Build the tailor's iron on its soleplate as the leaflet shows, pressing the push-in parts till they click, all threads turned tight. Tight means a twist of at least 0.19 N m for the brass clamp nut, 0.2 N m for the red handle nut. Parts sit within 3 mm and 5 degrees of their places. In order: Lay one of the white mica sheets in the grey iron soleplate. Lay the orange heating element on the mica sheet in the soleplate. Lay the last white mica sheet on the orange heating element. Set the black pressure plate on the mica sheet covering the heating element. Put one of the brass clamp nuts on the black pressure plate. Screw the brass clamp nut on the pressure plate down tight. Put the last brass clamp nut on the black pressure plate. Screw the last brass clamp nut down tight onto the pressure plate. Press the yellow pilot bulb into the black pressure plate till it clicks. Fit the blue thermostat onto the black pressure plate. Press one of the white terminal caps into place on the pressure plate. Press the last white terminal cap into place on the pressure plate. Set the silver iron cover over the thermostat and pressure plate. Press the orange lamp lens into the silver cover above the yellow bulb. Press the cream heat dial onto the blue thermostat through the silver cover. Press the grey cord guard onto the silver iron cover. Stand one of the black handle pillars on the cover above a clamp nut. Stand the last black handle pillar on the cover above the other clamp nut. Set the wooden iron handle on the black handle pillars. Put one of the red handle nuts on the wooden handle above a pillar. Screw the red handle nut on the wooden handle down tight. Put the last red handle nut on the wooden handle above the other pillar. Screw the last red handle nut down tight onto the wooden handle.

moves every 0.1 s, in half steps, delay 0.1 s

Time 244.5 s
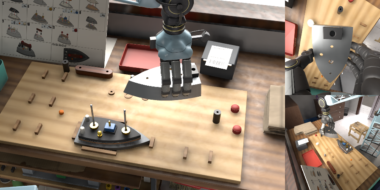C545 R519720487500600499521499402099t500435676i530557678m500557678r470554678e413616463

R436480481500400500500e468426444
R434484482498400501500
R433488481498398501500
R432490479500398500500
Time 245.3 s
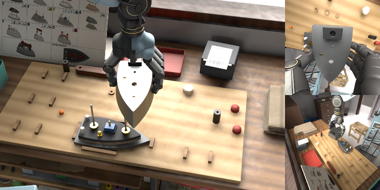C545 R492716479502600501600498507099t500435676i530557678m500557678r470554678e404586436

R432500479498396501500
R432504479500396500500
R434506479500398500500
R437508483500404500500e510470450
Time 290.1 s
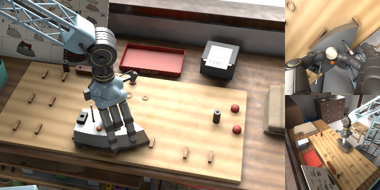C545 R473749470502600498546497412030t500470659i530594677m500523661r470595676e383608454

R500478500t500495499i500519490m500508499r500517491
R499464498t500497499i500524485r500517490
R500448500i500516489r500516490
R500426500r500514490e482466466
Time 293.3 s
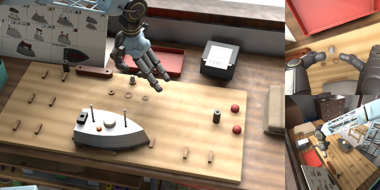C545 R490756532500600499584499446034t500471658i530619662m500528660r470622660e406635472

R500528500
R500520500t500503500
R500512500t500500499i500505495m500497499
R500510500t500505497i500502498m500490495r500499500
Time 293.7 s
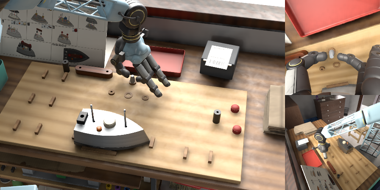C545 R490762531500600499584499446027t500473658i530619662m500523660r470622660e406638474

R500510500t500501500i500506495m500499500r500503497
Rt500503499i500505496m500496499r500502498
Rt500499502m500505503r500505496
Rt500499501i500504497r500505496
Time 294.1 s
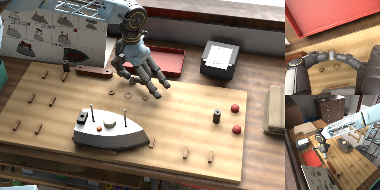C545 R490764532500600499584499446020t500476657i530621660m500519658r470620662e406639474

Rt500499501
Rr500503497
Rt500505500m500496500
R500498500502500499500t500506500m500495500r500501499
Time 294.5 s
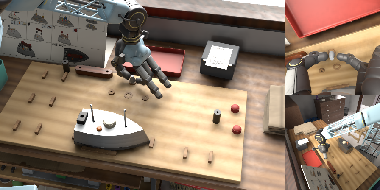C545 R490764532500600499584499446023t500475658i530624658m500522660r470624658e406639474

Rm500495500
Rt500504500m500495500
Rt500503500m500495500
Rt500499499m500498499
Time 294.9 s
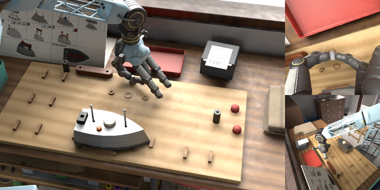C545 R490763532501600500584499446013t500481658i530624658m500517660r470625657e406639474

Rt500501498i500499501m500496497r500497503
Rt500503497i500495504m500493495r500493506
Rt500505497i500491507m500492496r500493506
Rt500506497i500491507m500492496r500492506
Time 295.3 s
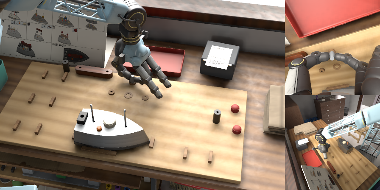C545 R490763532501600500584499446012t500480657i530622659m500515659r470623659e406639474

Ri500492506m500492497r500492506
Ri500492505r500492506
Ri500492505r500492505
Ri500492505r500492505
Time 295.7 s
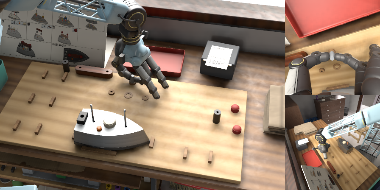C545 R490763532501600500584499446010t500481657i530612667m500515659r470613667e406639474

Ri500492505r500492505
R500494500i500492505r500492505
R500486500
R498476497
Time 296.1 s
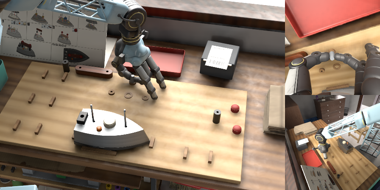C545 R490763532501600500584499446010t500481657i530602673m500515659r470604672e406639474

R496468491500502500500
R487456480500506500500
R476440465500512500500e462452476
R459426446500520500500e443436465
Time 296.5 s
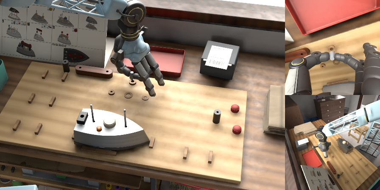C545 R489757530501600500583499445010t500481657i530599675m500515659r470600675e404634472

R448420424498528501500e431426455
R440420410498532501500e425418444
R434426402498534501500e420422438
R430434397497534500500
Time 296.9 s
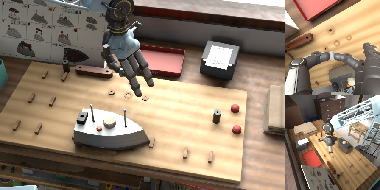C545 R480742516501600501573500431010t500481657i530599675m500515659r470600675e391619463

R428442394496536501500
R426450393497538502500
R425460391498540501500e422448426
R430478397497536500500e425464434
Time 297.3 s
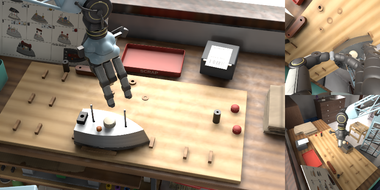C545 R466730495500600501553500415010t500481657i530599675m500515659r470600675e376604448

R438498411497532500500e436480448
R455522434496524501500
R473544458497514502500
R488556481498506501500
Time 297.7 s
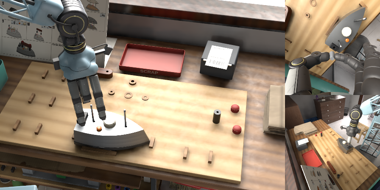C545 R453729477500600501533500406010t500481657i530599675m500515659r470600675e364598437

R498556494
R499538498
R499520498
R500504500
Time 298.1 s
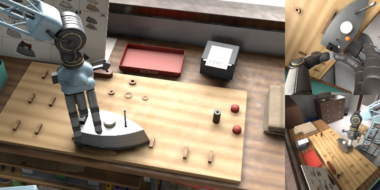C545 R452739475500600500531500405010t500481657i530599675m500515659r470600675e365602441

hold
hold
hold
R501512502499500498500
R501522502498500497500
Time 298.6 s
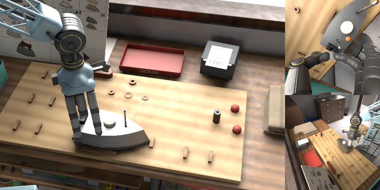C545 R452740475500600500531500405010t500481657i530599675m500515659r470600675e365602441

R500528503498500497500e489528518
R501524502498500497500e492524516
R500518500e497516512
R501512502e503506508
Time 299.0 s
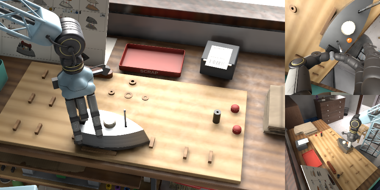C545 R452744475502600498531498405010t500481657i530599675m500515659r470600675e363607444

R500506500e502504503
Re501502502
hold
hold
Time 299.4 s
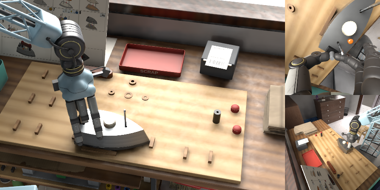C545 R452746475502600498531497405010t500481657i530599675m500515659r470600675e363607445

hold
R500502500t500511495i500503498m500484492r500502499
R500506500t500517490m500475484r500502498
R502508499t500519488i500501499m500471480r500501499
R502508499t500520488i500498501m500470480r500499500
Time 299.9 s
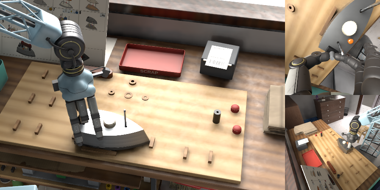C545 R452747475502600498531497405010t500482657i530600674m500515660r470601674e363608445

R502510499i500497501r500496502
R502518499i500496501r500495502
R500524500i500497501
R502528499i500497501m500469479r500497501
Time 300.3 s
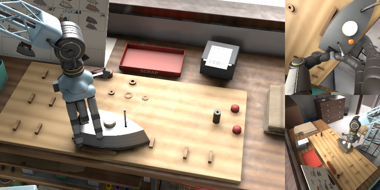C545 R452747475502600498531498405010t500482657i530598675m500515659r470598675e364608446

R502530499
R502532499
hold
R502530499498500501500t500519490m500469482r500499500
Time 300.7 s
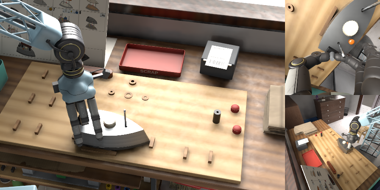C545 R452748475502600499531498405011t500482656i530595676m500516657r470595676e364608446

hold
hold
R500516500
R500506500
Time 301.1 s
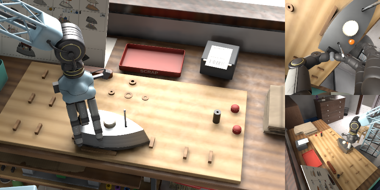C545 R452748475502600499531498405011t500481655i530595676m500515657r470594676e365608446

R500500500
R500494500e494502499
R500492500
R500490500
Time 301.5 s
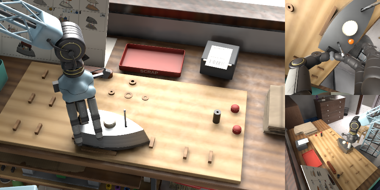C545 R452747475502600498530498405010t500482658i530595676m500514659r470594676e364608446

Rt500520487m500470478
hold
hold
R500502500t500515491m500476485
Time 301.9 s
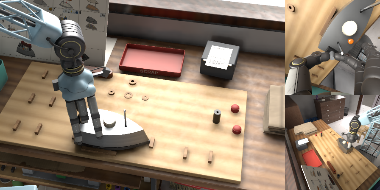C545 R452746475502600498531498405009t500482658i530595676m500514660r470594676e364607445

R500506500t500505497m500491495
Rt500499500m500499500
Rm500501500
Rt500499500
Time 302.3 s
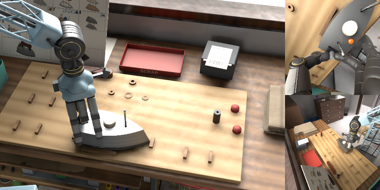C545 R452747475502600498531497405011t500481658i530595676m500515660r470594676e364608446

Rt500499500m500501500
R502490499t500497499i500502499m500503499r500502499
R502480499t500493499i500511495m500507499r500511495
R500464500t500490499i500520489m500510499r500520489
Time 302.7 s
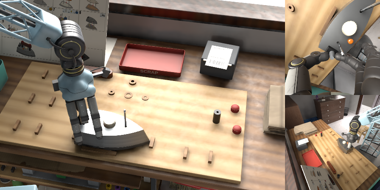C545 R452745475502600498531498405015t500479658i530596675m500517660r470595676e364607445

R498454501t500493500i500520488m500509500
R501442502i500516489r500516490e487476470
R506438501i500511491r500512491
R524448502i500508494r500509493
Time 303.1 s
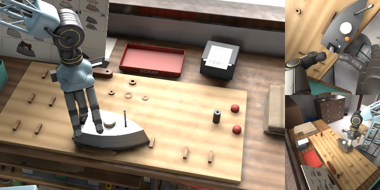C545 R452736475502600498530498405032t500471657i530618663m500527660r470617663e362603440

R548460504i500505496r500505496
R582478506
R606490510i500501499r500504496e577512549
R622504508e591524561
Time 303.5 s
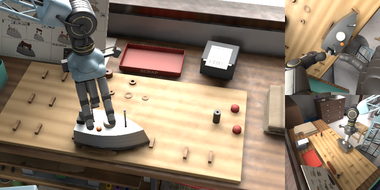C545 R463728476502600498531498405033t500470658i530625657m500527660r470623658e367600440

R627514509e600530562
R628520511i500502498e607534559
R628522511e608538554
R627526509503500500500e607542549
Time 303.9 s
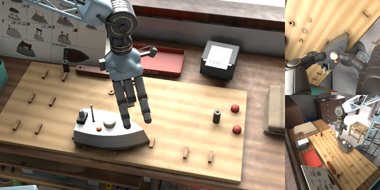C545 R489731479501600497531497405033t500470658i530622659m500527660r470624657e387606453

R627528509e608546544
R627530509e609548538
R626532510e610550532
R624534509e611554527
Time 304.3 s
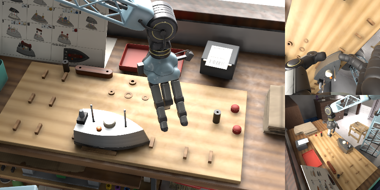C545 R514737481501600498531498405033t500470658i530622659m500527660r470624657e409615462

R623534510e610556520
R623536510502500499500e611560514
R620538510e607562509
R607538509e598558504
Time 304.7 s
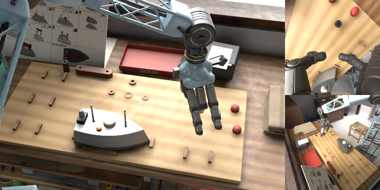C545 R539744483500600498531498405033t500470658i530622659m500527660r470624657e432627467

R592534508e584552499
R566526508e560538497
R544520505502500499500e540528497
R521510504
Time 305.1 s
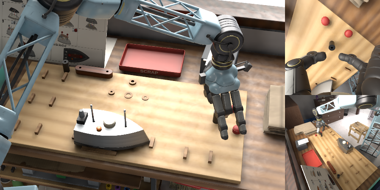C545 R556750484500600498531498405033t500470658i530622659m500527660r470624657e449638467

hold
hold
hold
hold
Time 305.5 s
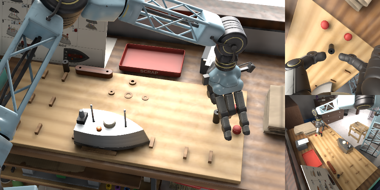C545 R558751484500600498531498405033t500470658i530622659m500527660r470624657e452639467

R498514501
R498528501500502500500
R498542501
R500540500
